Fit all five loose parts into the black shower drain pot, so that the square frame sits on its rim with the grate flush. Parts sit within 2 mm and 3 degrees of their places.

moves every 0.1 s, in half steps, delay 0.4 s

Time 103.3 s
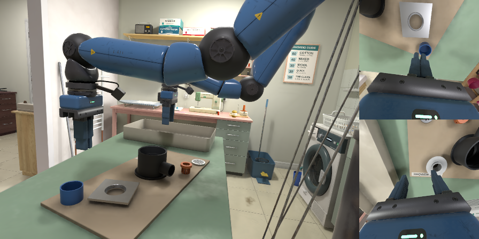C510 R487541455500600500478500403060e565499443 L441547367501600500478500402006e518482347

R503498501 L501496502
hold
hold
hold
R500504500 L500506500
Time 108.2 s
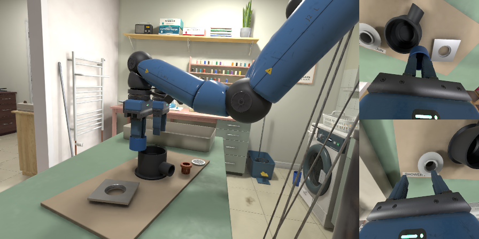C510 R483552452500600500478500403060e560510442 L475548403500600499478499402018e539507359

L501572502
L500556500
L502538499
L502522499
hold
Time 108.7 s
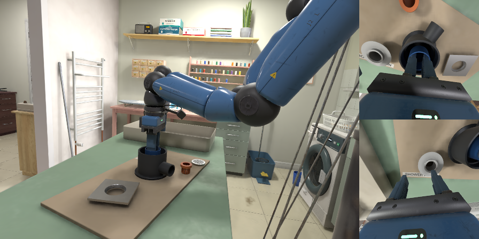C510 R483552452500600500478500403060e561510442 L482564410501600499478499402018e544508360

hold
hold
hold
L500500500500500500493
hold
hold
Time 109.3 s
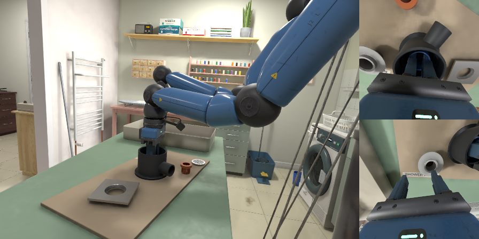C510 R483552452500600500478500403060e561510442 L482570410500600500478500402018e544508360

L500498500500500500504
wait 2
L500498500
L500484500
R502500499 L500466500
R500506490 L501444497
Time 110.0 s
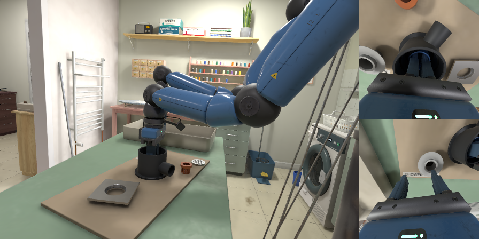C510 R483552452500600500478500403060e561510442 L482570410501600500478500402011e544508360

R497514478 L498430489
R492524464 L488442469500496500500
R491532455 L478466447500494500500
R492530464 L470486428500494500500
R495522479 L464500416500494500500
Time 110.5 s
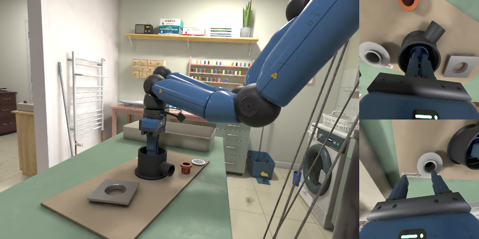C510 R483554449500600500478500403060e561510441 L482558409500600500478500402012e544508360

R499512491 L464514413500494500500
L466524414500494500500
L467530416499494498500
L466534419498494501500
L467536421498494501500
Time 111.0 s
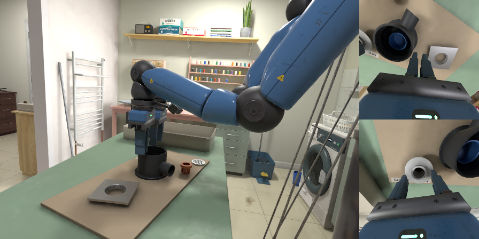C510 R481561442500600500478500403060e560510439 L473555389500600500484500401012e542510352

L471534426500494500500
L478530447500494500500
L487524470498494501500
L495512489498496501500
hold
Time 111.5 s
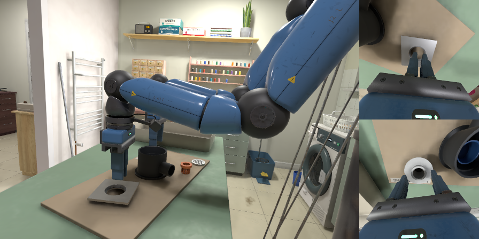C510 R481561442500600500478500403060e560510439 L464565367501600500489500401012e540511344

hold
hold
hold
hold
R500514500
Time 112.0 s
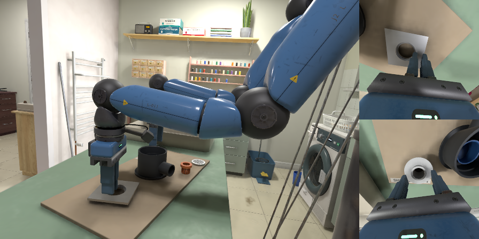C510 R481561442500600500478500403060e560510439 L462568363501600500492500400012e539511342

R501526502
R503528501
R503524501
R500516500
hold
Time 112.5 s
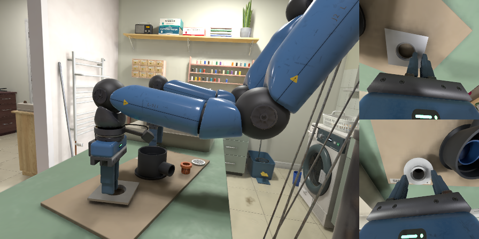C510 R481564442500600500478500403060e561510439 L462568363501600500492500400012e539511342

hold
hold
hold
R503498501500500500473
hold
R500500500
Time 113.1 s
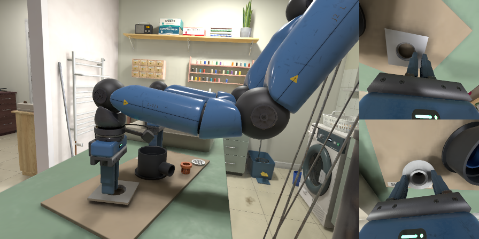C510 R481567442500600500478500403060e561510439 L462568363501600500492500400012e539511342

hold
hold
hold
R500496500
R502484499
R501470494
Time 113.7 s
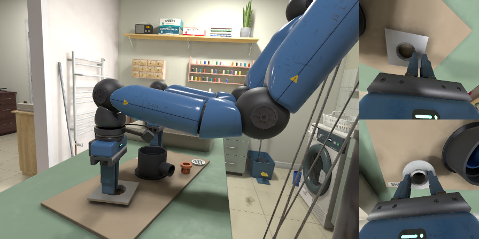C510 R481567442500600500478500403043e561510439 L462568363501600500492500400012e539511342

R500448483
R501430470
R502424457
R501426446
R500440432498500504500
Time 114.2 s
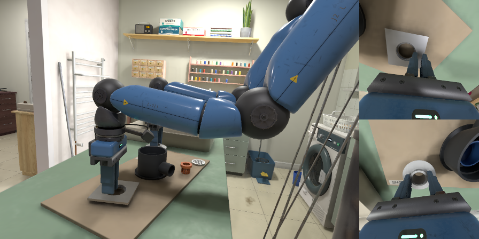C510 R481560440500600500478500403043e561510438 L462568363501600500492500400012e539511342

R499460421498500508500
R503484416
R505504419501500497500
R504530442500500493500
R501548466498500494500
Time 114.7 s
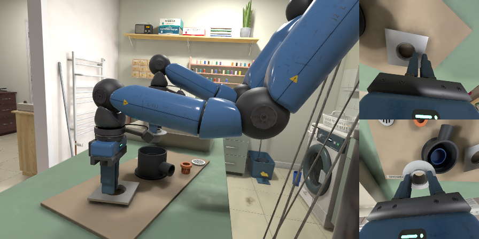C510 R481543424497600500478499403043e559509432 L462568363501600500492500400012e539511342

R500548486
R501536497500500500500 L500500500
R501518502
hold
hold
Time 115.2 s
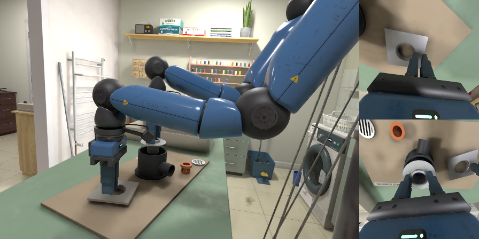C510 R482551410500600500478500403043e558508427 L462568363501600500492500400012e539511342

hold
R500506500
R500512500
R500518500
R500520500
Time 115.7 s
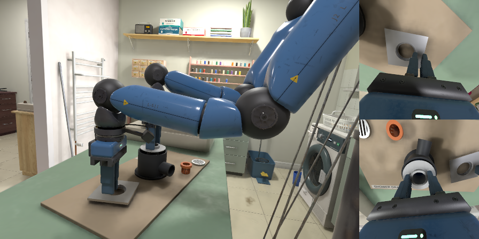C510 R482554410500600500478500403043e559508427 L462568363501600500492500400012e539511342

R502524499
R503532501
R501534502
R500530500
R503522501
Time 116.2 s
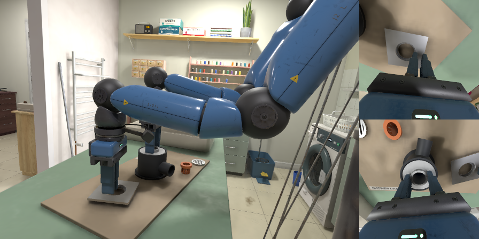C510 R482558410500600500477500403043e559508427 L463568363500600500492500400012e539510342

R503512501
hold
hold
R502514499
R502522499
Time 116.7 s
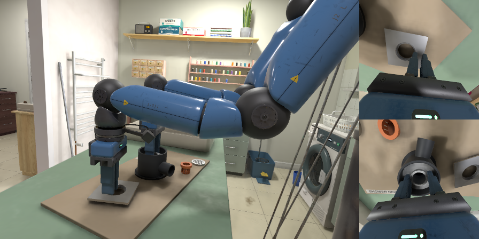C510 R482562410500600500478500403043e560509427 L462568363500600500492500400012e539511342

hold
R501520502
R503512501
R503504501
R503502501
hold
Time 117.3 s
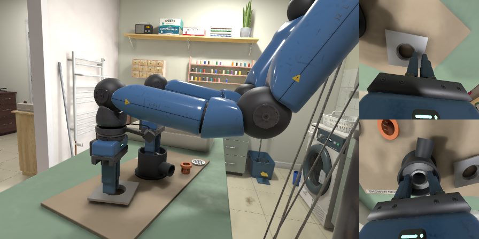C510 R482562410499600500478500403043e559509427 L463568363500600500492500400012e539510342

hold
R500498500500500500500
hold
hold
hold
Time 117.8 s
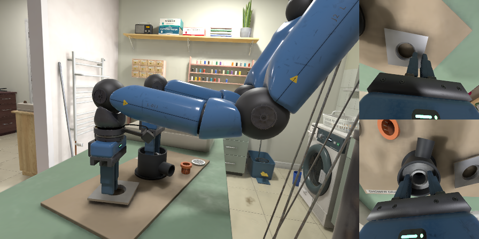C510 R482562410500600500478500403043e560509427 L462568363501600500492500400012e539511342

R502498499500500500512
hold
hold
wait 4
R501488502
R501472502499500498500
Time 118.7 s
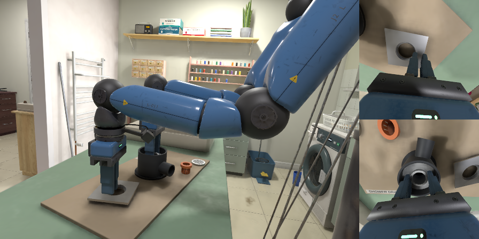C510 R482562410500600500477500403048e560509427 L462568363501600500492500400012e539511342

R508454502
R519440504
R545452506499500503500
R572476509501500504500
R588498512501500504500
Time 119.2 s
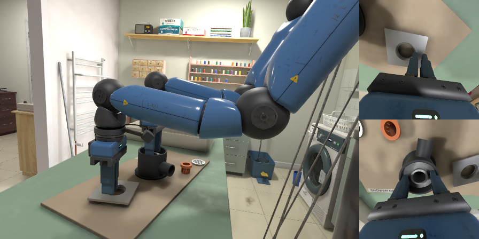C510 R482558410500600500478500403055e560509427 L462568363501600500492500400012e539511342

R592514514498500504500
R581540512499500498500
R562562509502500492500
R538562506
R518548502
